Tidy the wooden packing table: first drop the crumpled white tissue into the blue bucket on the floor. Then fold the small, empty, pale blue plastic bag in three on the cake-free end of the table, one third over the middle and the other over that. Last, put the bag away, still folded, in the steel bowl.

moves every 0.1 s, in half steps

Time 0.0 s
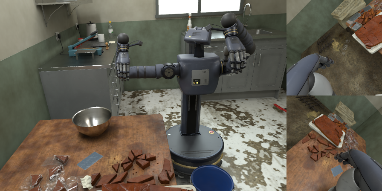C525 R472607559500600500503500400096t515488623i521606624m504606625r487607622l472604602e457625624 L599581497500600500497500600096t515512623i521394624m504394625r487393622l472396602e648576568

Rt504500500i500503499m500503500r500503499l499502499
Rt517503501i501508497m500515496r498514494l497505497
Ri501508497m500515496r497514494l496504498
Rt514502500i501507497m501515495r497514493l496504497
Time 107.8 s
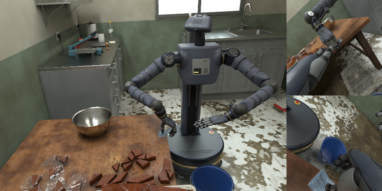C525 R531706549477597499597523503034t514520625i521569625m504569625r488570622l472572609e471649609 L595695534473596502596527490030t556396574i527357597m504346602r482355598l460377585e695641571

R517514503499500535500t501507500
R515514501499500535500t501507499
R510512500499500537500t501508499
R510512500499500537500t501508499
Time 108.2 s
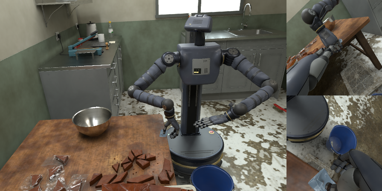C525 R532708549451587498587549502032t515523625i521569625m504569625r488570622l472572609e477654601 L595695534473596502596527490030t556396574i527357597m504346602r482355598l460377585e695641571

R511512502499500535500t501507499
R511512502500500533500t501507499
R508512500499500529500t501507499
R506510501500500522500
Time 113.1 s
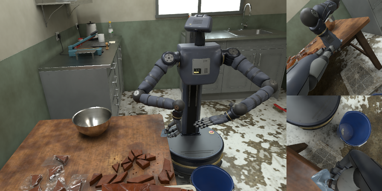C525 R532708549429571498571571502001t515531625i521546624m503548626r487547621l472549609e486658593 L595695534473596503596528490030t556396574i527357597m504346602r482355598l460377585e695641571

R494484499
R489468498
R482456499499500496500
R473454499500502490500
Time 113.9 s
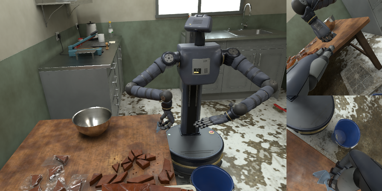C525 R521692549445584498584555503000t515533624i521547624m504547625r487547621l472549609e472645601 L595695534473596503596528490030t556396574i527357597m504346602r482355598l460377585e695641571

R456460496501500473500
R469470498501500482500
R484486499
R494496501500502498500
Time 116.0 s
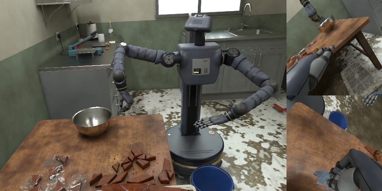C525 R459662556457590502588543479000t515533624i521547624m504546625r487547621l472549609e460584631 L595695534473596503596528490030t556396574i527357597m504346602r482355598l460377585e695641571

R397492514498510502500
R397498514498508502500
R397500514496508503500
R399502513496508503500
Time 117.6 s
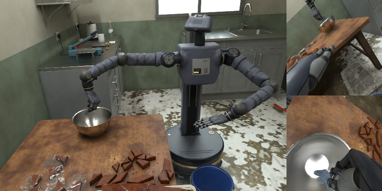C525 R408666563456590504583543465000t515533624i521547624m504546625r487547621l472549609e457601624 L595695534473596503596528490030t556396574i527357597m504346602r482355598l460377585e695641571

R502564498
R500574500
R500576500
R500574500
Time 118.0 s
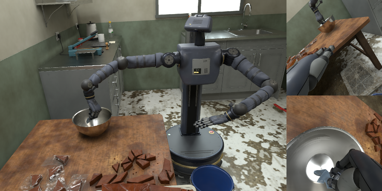C525 R408681562456590505583543465000t515533624i521547624m504546625r487547621l472549609e457608622 L595695534473596502596528490030t556396574i527357597m504346602r482355598l460377585e695641571

R500566498
R500552498
R500538500
R500530502
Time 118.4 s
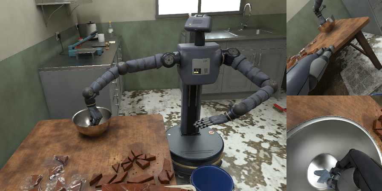C525 R408692562456590504583543465000t515533624i521547624m504546625r487547621l472549609e458616620 L595695534473596503596528490030t556396574i527357597m504346602r482355598l460377585e695641571

R502526500
R502522500
R500520500
R500514500
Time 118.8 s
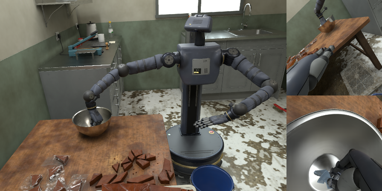C525 R408699562456590504583543465000t515533624i521547624m504546625r487547621l472549609e458620619 L595695534473596503596528490030t556396574i527357597m504346602r482355598l460377585e695641571

R500504500
hold
hold
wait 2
Rt501502499i500503501m500504500r500505501l499504500
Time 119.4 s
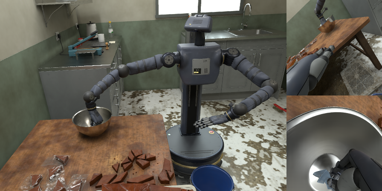C525 R408699562456590504583543465000t515533624i521547624m504546625r487547621l472549609e459620619 L595695534473596503596528490030t556396574i527357597m504346602r482355598l460377585e695641571

Rt500497500i501513502m500515501r499514501l499510501
Rt500493500i500514500m500518500r500517500l499517501
Ri500516501m501512500r501511500l501515500
Ri500511500m500508500r501508500l501508499
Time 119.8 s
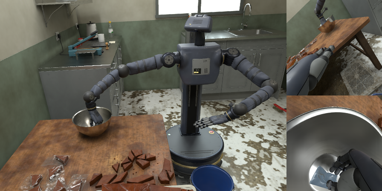C525 R408699562456590504583543465022t515527624i521563626m504564625r488564622l472567610e459620619 L595695534473596503596528490030t556396574i527357597m504346602r482355598l460377585e695641571

Rm500504500l501505499
hold
hold
hold
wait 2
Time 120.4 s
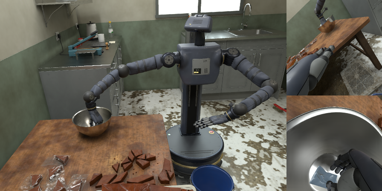C525 R408699562456590504583543465026t515526624i521567626m504567625r488567622l472570609e459620619 L595695534473596503596528490030t556396574i527357597m504346602r482355598l460377585e695641571

R504490499
R508480500
R508474500
R508472498
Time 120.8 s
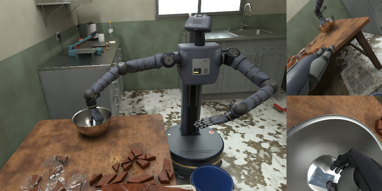C525 R410695562456590504583543465026t515526624i521567626m504567625r488567622l472570609e458616620 L595695534473596503596528490030t556396574i527357597m504346602r482355598l460377585e695641571

R504460499
R502446500
R502428502
R504414501
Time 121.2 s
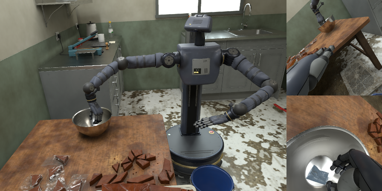C525 R410682562456590504583543465026t515526624i521567626m504567625r488567622l472570609e457607623 L595695534473596503596527490030t556396574i527357597m504346602r482355598l460377585e695641571

R507406503
R511408504e504444522
R511414506
R509424506
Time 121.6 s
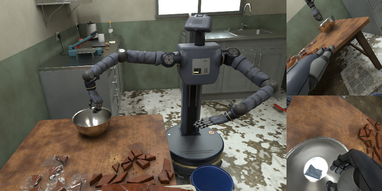C525 R412662563456590504583543465026t515526624i521567626m504567625r488567622l472570609e458595627 L595695534473596503596528490030t556396574i527357597m504346602r482355598l460377585e695641571

R507440505
R504458501
R502478502
hold
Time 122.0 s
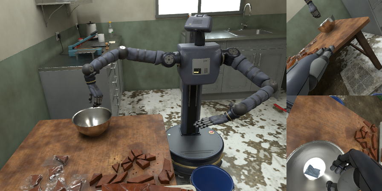C525 R413654563456590504583543465026t515526624i521567626m504567625r488567622l472570609e459590628 L595695534473596503596528490030t556396574i527357597m504346602r482355598l460377585e695641571

R500500500
hold
R504498499t500496500i500504500m500504500r500505500l500504500
R519488502t500488500i500513500m500513500r500511500l500512500
R535476503t500480500i500520499m500516500r500518500l500519500
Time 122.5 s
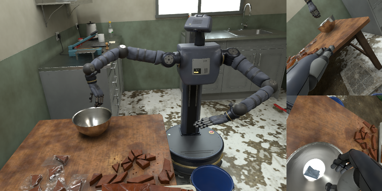C525 R416653564456590505583543465043t515518624i521576626m504576625r488576622l472579610e459588629 L595695534473596503596527490030t556396574i527357597m504346602r482355598l460377585e695641571

R554462506t500475501i500524500m500520501r500523500l500522497
R569454509t500476500i500525499m500523501r500522500l500518494
R573452508t500482498i500517498m500521499r500516499l501510495
R571454507r500510499l500507496
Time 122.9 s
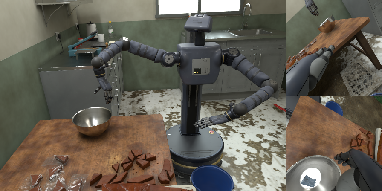C525 R431643565455589504583543465096t515490624i521604625m504603626r488602622l472600604e463577637 L595695534473596503596528490030t556396574i527357597m504346602r482355598l460377585e695641571

R556464505500500498500m500506499r500507500l500505497
R540474505r500504500l500502499
R519486502
Rl500501500
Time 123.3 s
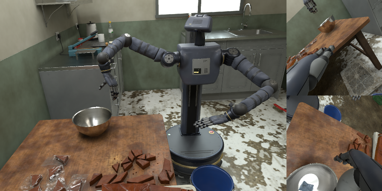C525 R438638566456590504583543465096t515488623i521601626m504606625r488607622l472603603e466571640 L595695534473596503596528490030t556396574i527357597m504346602r482355598l460377585e695641571

R500500500
hold
hold
hold
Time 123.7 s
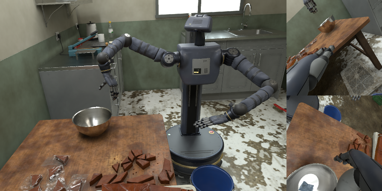C525 R438638566456590504583542465096t515488623i521601626m504606625r488607622l472604603e466571640 L595695534473596503596528490030t556396574i527357597m504346602r482355598l460377585e695641571

hold
hold
hold
hold
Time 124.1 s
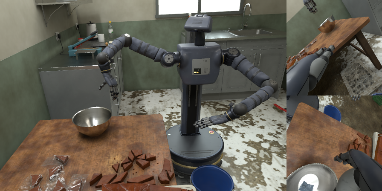C525 R438638566456590504583542465096t515488623i521601626m504606625r488607622l472604603e466571640 L595695534473596503596528490030t556396574i527357597m504346602r482355598l460377585e695641571

hold
hold
hold
hold
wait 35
done
